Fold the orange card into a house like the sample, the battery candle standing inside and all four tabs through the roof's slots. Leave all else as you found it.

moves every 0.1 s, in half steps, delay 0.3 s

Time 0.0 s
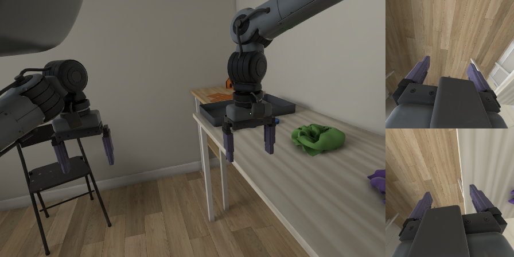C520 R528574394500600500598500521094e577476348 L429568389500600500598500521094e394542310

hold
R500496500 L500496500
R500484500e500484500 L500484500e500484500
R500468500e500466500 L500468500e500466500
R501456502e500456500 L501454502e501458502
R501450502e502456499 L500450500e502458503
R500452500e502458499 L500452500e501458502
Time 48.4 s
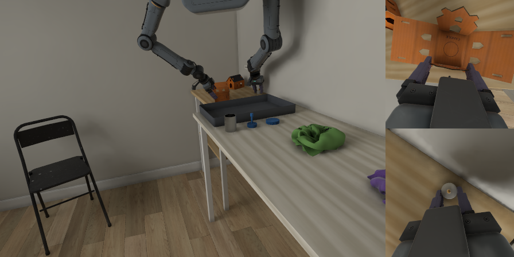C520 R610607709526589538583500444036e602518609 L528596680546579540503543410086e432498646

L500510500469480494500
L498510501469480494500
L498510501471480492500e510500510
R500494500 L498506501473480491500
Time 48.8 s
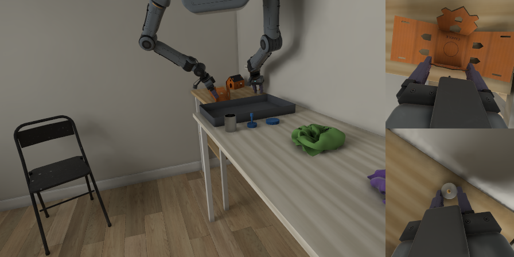C520 R610607709526589538583500444036e602518609 L528598681543586528519522404086e434499647

R500486500 L497502502473480491500
R498476497500498500500 L496496501471478490500
R495468497500494500500 L497490500473478488500
R487466493500486500500 L494492499474480487500
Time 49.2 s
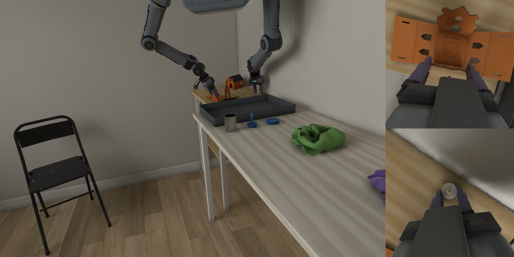C520 R610606710526589538583500444036e603518608 L528599681545588515535499406086e435499648

R478468492500478500500 L494492499475480484500
R472470487500474500500 L493492501475480484500
R469470486500470500500 L492494499475480484500
R467472488500468500500 L493494501475478482500
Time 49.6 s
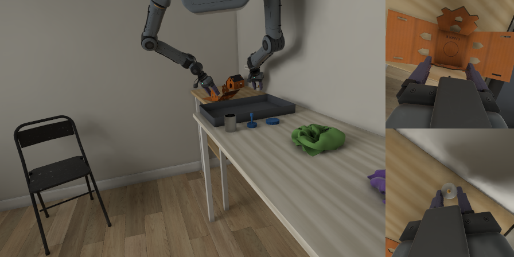C520 R607599708522589540587500451036e605519602 L527597681551586505548476416086e434499647

R467472488500470500500 L490496500477478480500
R470474488500472500500 L489496499477480480500
R473476488498472501500 L489496499477480480500
R478480492498478501500 L490498497478480479500
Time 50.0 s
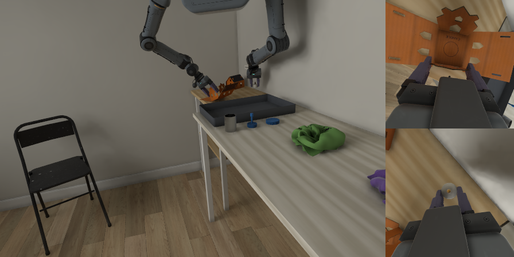C520 R600593706513589544596500472036e608520595 L525596681562578499556454431086e432499644

R485488494500488500500 L489498499480478478500
L488500497481478477500
R499500498500498500500 L488500494483480475500
L488500494484480477500
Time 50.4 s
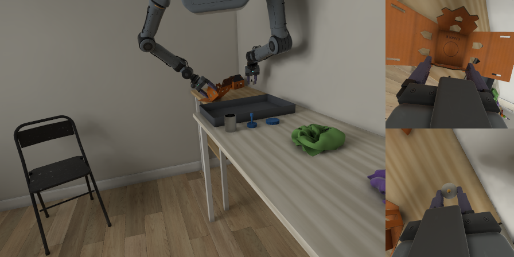C520 R595588703505589545599500490036e609520591 L523595681574567497557435450086e431501640

L489502496485482478500
L492502496490486485500
L496502498493490491500
L499500498496496495500
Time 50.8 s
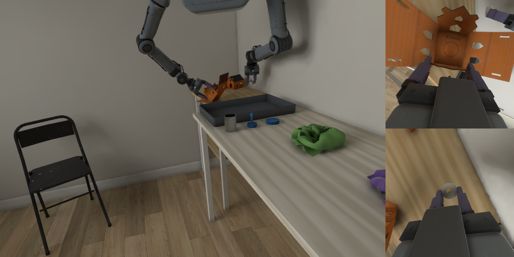C520 R594588703504589545600500492036e609520591 L520595680586551503549418470086e430503634

L499500498
hold
hold
L502500499501500504500
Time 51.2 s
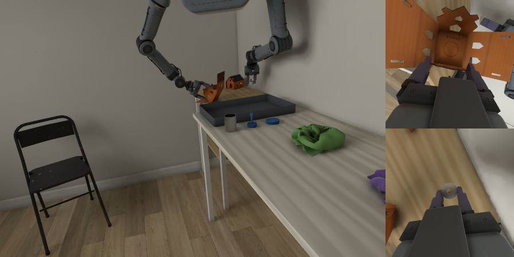C520 R594588703504589545600500491036e609520591 L519595680588547505546415474086e431504633

L506500498505500509500
L509500495511500517500
L512500493514500524500e480490491
L514502492515500529500
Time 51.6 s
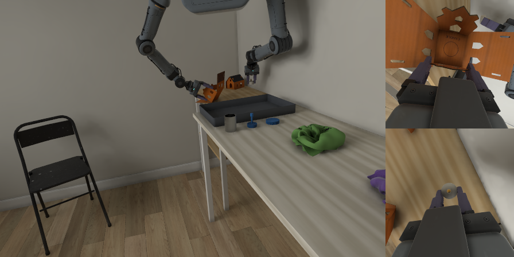C520 R594588703504589545600500491036e609520591 L519595680587549505548417473086e430504632

L515502490516500530500
L515504490516500530500
L515506490516500530500
L514506492516500530500
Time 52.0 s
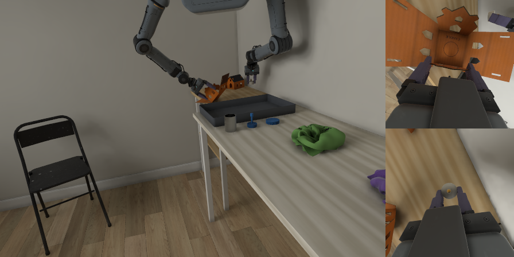C520 R594588703504589545600500491036e609520591 L522595678576564511563431465086e426502630

L514508492516500530500
L515510490516500530500
L515510490516500530500
L515512490516500530500
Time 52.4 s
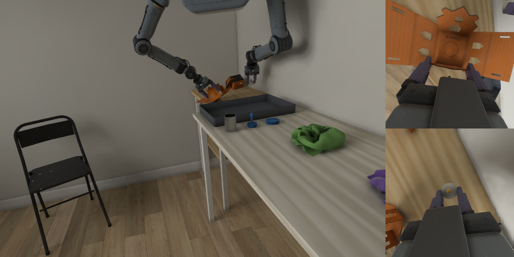C520 R595588703504589545600500491036e609520591 L525596676559578521577453457086e428504628

L514512492516500530500
L514512492515500529500
L512512493514500524500
L509510495509500518500
